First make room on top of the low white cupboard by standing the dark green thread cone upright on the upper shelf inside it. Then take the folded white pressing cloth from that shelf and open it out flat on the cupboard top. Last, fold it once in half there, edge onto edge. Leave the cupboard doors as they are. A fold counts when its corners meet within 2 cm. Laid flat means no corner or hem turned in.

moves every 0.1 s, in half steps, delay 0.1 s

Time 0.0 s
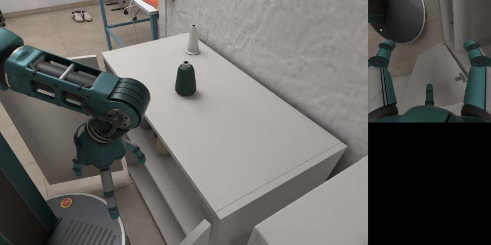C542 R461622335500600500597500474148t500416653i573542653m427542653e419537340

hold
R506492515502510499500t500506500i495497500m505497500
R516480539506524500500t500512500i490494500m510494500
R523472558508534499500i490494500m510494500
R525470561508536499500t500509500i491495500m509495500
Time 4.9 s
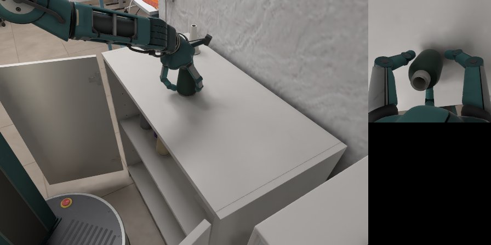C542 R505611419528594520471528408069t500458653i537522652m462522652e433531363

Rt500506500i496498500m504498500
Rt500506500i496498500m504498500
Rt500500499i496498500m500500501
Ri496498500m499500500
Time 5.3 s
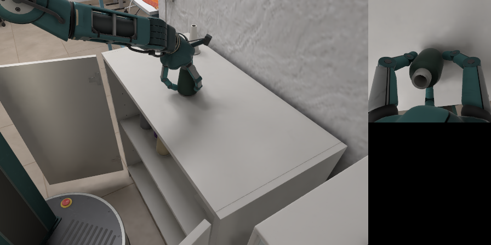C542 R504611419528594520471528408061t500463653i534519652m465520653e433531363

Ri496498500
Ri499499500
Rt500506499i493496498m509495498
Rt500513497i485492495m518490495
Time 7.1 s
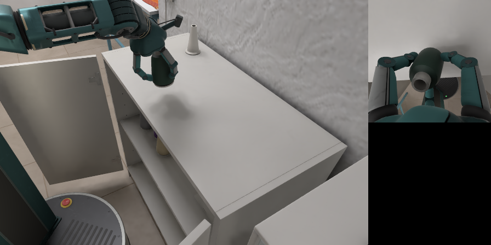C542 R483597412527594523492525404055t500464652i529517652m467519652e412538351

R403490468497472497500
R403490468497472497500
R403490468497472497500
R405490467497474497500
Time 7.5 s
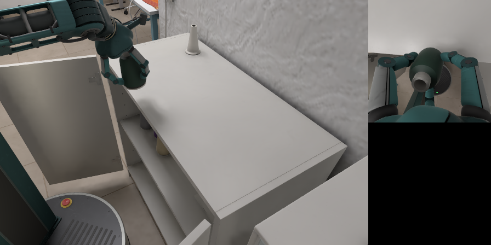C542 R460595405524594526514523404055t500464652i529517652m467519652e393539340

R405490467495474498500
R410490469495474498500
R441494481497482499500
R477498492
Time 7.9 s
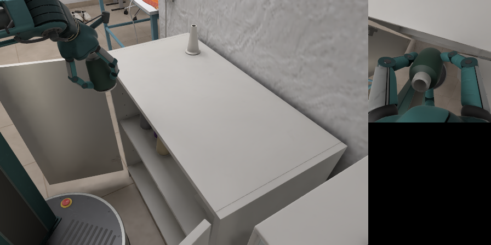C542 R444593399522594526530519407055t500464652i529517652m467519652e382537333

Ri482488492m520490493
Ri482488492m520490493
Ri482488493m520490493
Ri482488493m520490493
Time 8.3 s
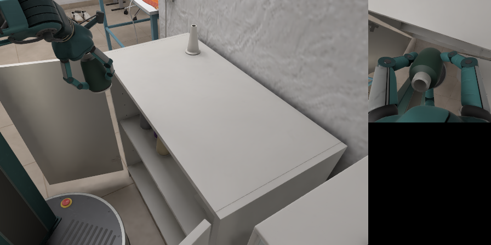C542 R443593399521594527531520407055t500464652i529517652m467519652e381537332

Ri482488493m520490493
R500504500i482488493m520490493
R500512500i482488493m520490493e500512500
R500518500i482488493m520490493e500522500
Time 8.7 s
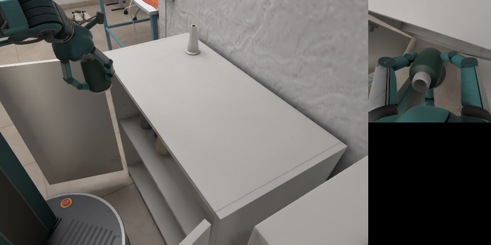C542 R443594399521594527531520407055t500464652i529517652m467519652e381537332

R500524500i482487493m520490493e500530500
R500530500i482487493m520490493e500534500
R500538500i482487492m520490493e500540500
R500544500i482487492m520490493e500542500
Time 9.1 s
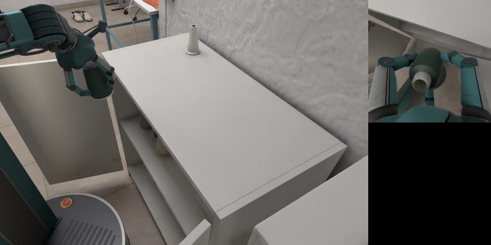C542 R443600399521594527531520407055t500464652i529517652m467519652e381542332

R500548500i482487492m520490493e500542500
R500552500i482487492m520490493e500542500
R500550500i482487492m520490493e500542500
R500542500i482487492m520490493e500542500
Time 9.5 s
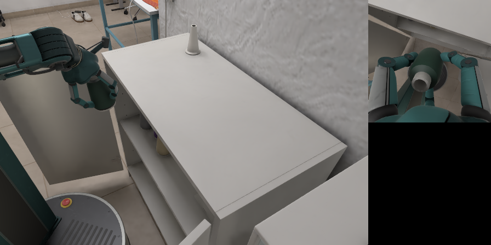C542 R443611399521594527531520407055t500464652i529517652m467519652e381551332

R500538500i482487492m520490493e500542500
R500540500i482487492m520490493e500542500
R500542500i482487492m520490493e500542500
R500540500i482487492m520490493e500542500
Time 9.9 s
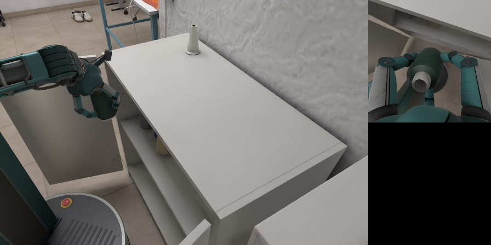C542 R443619399521594527531520407055t500464652i529517652m467519652e381560332

R500540500i482487492m520490493e500542500
R500540500i482487492m520490493e498542501
R500542500i483487492m520490493e500542500
R500542500i483487492m520490493e498542501
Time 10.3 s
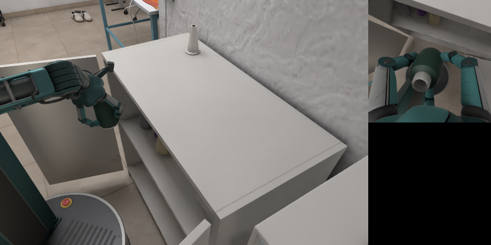C542 R443628399521594527531520407055t500464652i529517652m467519652e381569332

R500540500i483487492m520491493e498542501
R500538500i483487493m520491494e498542501
R499538498i483486493m520491494e498542501
R499544498i483486493m520491494e500542500
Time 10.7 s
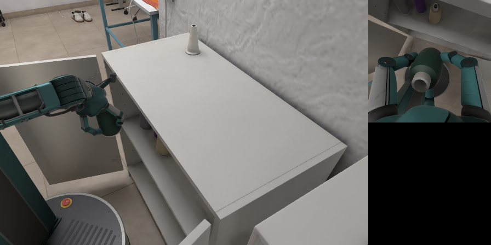C542 R443638399521594527531520407055t500464652i529517652m467519652e381580332

R500544500i483486492m520491493e500542500
R500542500i483486492m520491493e500542500
R500540500i483486492m520491493e500542500
R500540500i483486492m520491493e500542500
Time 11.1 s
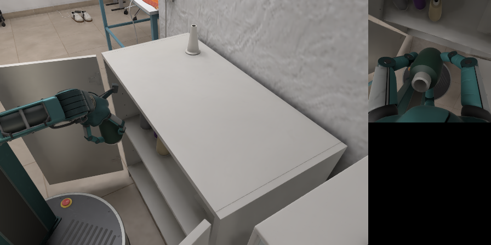C542 R443647399521594527531520407055t500464652i529517652m467519652e381589332

R500540500i483486492m520491493e500542500
R500540500i483486492m520491493e500542500
R500540500i483486492m520491493e500542500
R500542500i483486492m520491493e500542500
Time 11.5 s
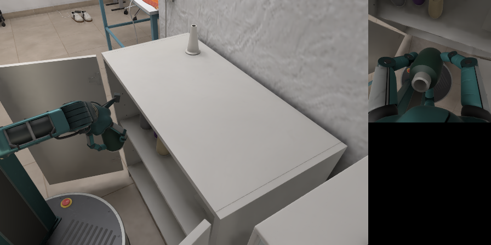C542 R443655399521594527531520407055t500464652i529517652m467519652e381595332

R500540500t501516494i483486492m520491493e500542500
R500542500i483486492m520491493e500542500
R500540500i483486492m520491493e500542500
R500542500i482486492m520491493e500542500
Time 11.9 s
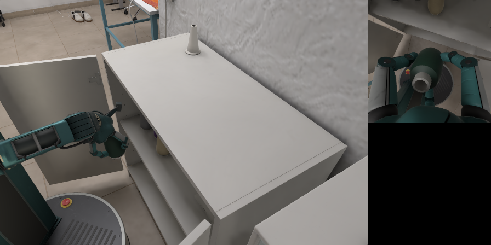C542 R443665399521594527531520407055t500464651i529517652m467519652e381606332

R500542500i482486492m520491493e500542500
R500542500i482486492m520491493e500542500
R500540500i482486492m520491493e500542500
R500540500i482486492m520491493e500542500
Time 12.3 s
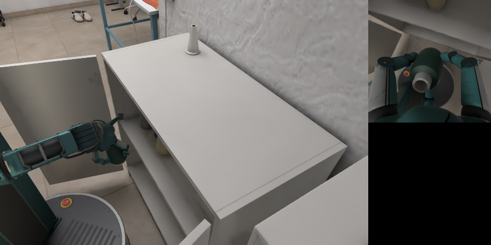C542 R443672399521594527531520407055t500464651i529517652m467519652e381613332

R500542500i482485492m520492493e500542500
R500540500i482485492m520492494e498542501
R500540500i482485492m520492494e498542501
R500540500i482485492m520492494e498542501
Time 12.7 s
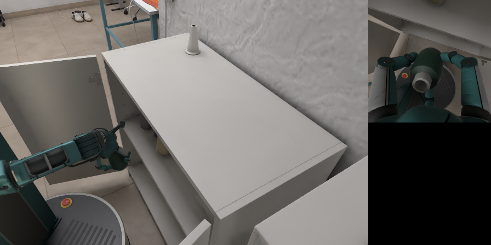C542 R443681399521594527531520407055t500464651i529517652m467519652e381622332

R499540498i482485492m520492494e498542501
R500538500i482485492m520492494e498542501
R500534500i482485492m520492494e497542499
R500528500t501516495i482485492m520492494e499538498
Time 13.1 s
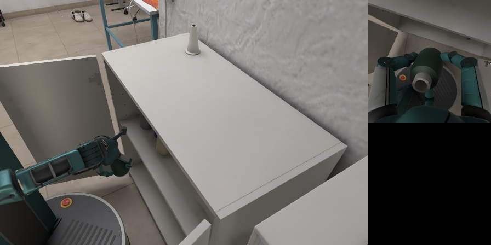C542 R443690399521594527531520407055t500464651i529517652m467519652e381633332

R500520500t501516495i482485492m520492494e497528499
R500514500t501516495i482485492m520492494e500516500
Rt501516495i482485492m520492494
Rt501516495i482485492m520492494
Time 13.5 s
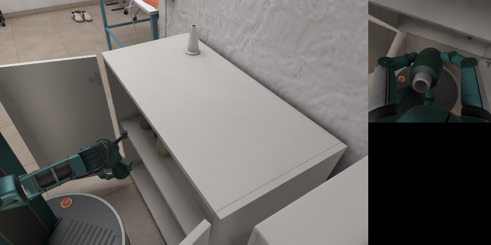C542 R443693399521594527531520407055t500464651i529517652m467519652e381637332

Rt501516495i482485492m519492494
Rt501516495i482485492m519492494
Rt501516495i482485492m519492494
Rt501516495i482485492m519492494
R520500501503510501500t501516495i482485492m519492494
R548500502503522503500t501516495i482485492m519492494
R567502506504532505500t501516495i482485492m519492494
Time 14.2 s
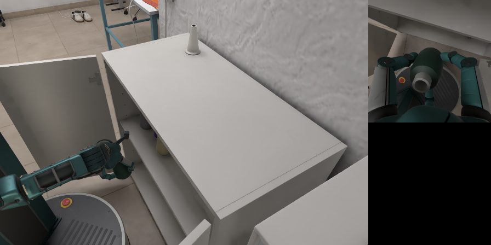C542 R445693399522594527527521406055t500464651i529517652m467519652e381637332

R571502506504534505500t501516495i482485492m519493494
R571500506504534505500t501516495i482485492m519493494
R571500506505534502500t501516495i482485492m519493494
R571500506505534502500t501516495i482485492m519493494
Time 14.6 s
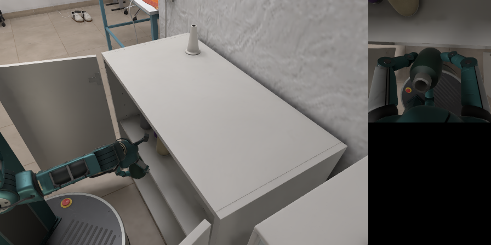C542 R461693400524594524503524403055t500464651i529517652m467519652e388638337

R569500505504534505500t501516495i481485492m519493494
R567500506504534505500t501516495i481485492m519493494
R561504506505534502500t501516495i481484492m519493494
R554512511503524501500t501516495i481484491m519493494
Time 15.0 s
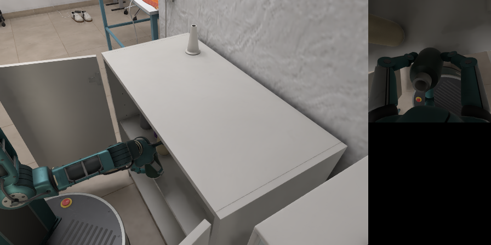C542 R475694401527594521478527406055t500464651i529517652m467519652e396639342

R550520517t501516495i481484491m519493494
R536518514500502500500t501516495i481484491m519493494
R516508507t501516495i481484491m519493494
Rt501516495i481484491m519493494
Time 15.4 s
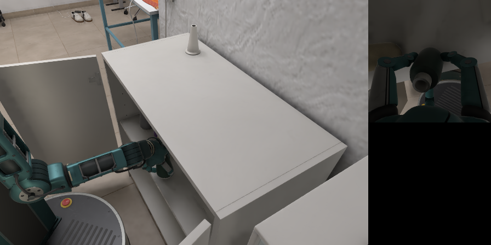C542 R484697404528594520470528409055t500464651i529517652m467519652e404639346

Rt501516495i481484491m519493494
Rt501516495i481484491m519493494
R500502500t501516495i481484491m519493494
R499506498t501516495i481484491m519493494
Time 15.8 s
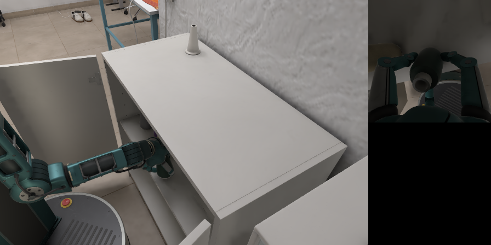C542 R484697404528594520471528409055t500464651i529517652m467519652e404639346

R499508498t501516495i481484491m519493494
R499510498t501516495i481484491m519493494
R500510500t501516495i482484491m519493494
R500498500t501516495i483485492m519494495
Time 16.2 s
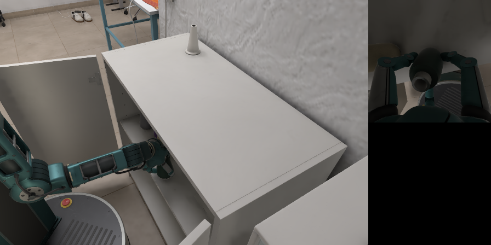C542 R484698404528594520471528409055t500464652i529517652m467519652e404639346

Rt501516495i483485492m518494495
Rt501516495i481484491m519494495
Rt501516495i481484491m519494495
Rt501516495i481484491m519494495
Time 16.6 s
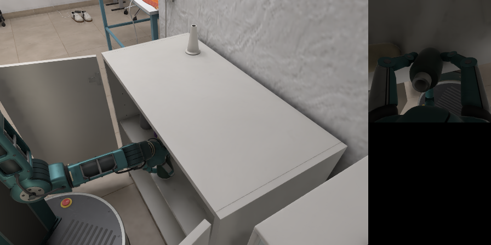C542 R484698404528594520471528409055t500464651i529517652m467519652e404639346

Rt501516495i481484491m519494495
R500502500t501512496i486488494m514495496
Rt500504499i495496498m505498499
Rt500499500i501500500m499500500
Rt500499500m499501500
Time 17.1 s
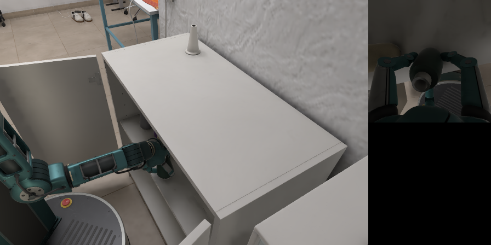C542 R484698404528594520471528409056t500464652i529517652m467519652e404639346

Rt500499500i501501500m498501500
Rt500498500i502501500m498501500
Rt500494500i506504500m495503500
Rt500489500i511506500m492505500
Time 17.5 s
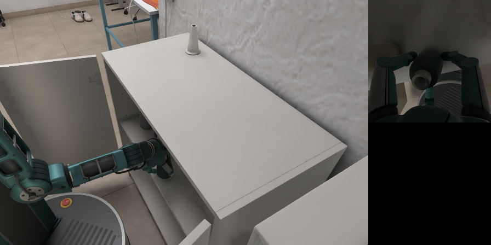C542 R484698404528594520471528409061t500461652i531518652m465520652e404639346

Rt500492500i509505500m494504500
Rm497502500
hold
hold
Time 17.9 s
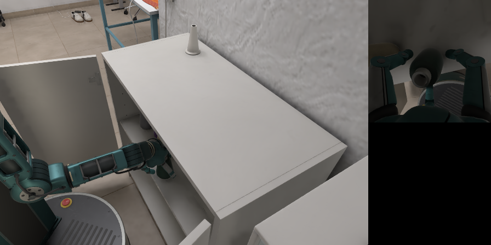C542 R484698404528594520471528409079t500452652i541524652m458524652e404639346

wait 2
R488460492t500494500i505503500m495503500
R476420484t500488500i510506500m490506500
R470402478t500486500i513507500m488507500
R472410479
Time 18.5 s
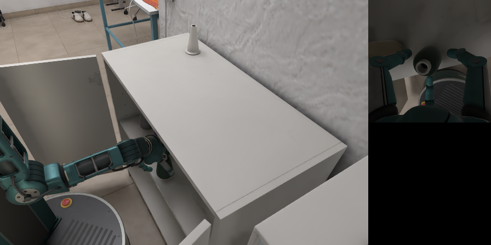C542 R481690402528594520471528409089t500447652i545526652m454526652e401639344

R484444487m495503500
R496480495t500498501
hold
R501500502
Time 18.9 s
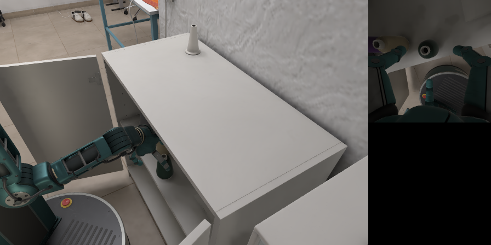C542 R478678399528594520471528409109t500437653i554531652m446531652e398639343

R506502498500502500500t500499500i501501500m499501500
R535518484501510502500t500494500i506504500m494503500
R568536466499518503500t500493500i507504500m493504500
R587544454499524503500
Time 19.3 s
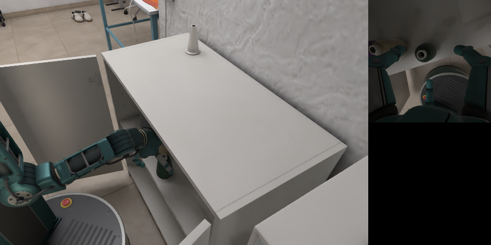C542 R482680397528594519466528410116t500433653i557533652m443533653e399639343

R588542452500524504500
R588538450500522504500
R589534447497522503500
R591530446496522501500
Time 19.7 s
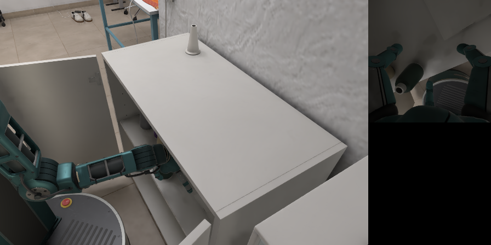C542 R501689386527595514451526417124t500430653i561535652m439535653e410639347

R591522446497520503500
R591512446495516504500
R587502448493512505500
R556500467
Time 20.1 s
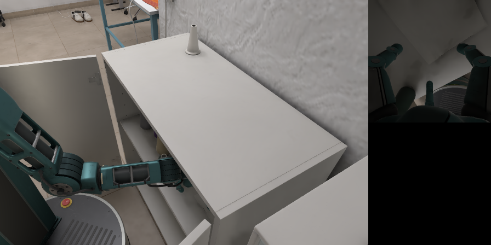C542 R522693373525596507439522424124t500430653i561535652m439535653e431633348

R521498487
hold
hold
hold
